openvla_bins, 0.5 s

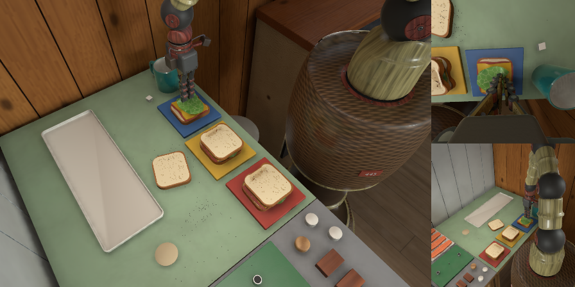R -95 -159 979, 0 60 80, -61 -64 48, 3. Base. Camera 759, 0 -59 -80

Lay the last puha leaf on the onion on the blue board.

124 124 129 128 128 128 58 128 128 128
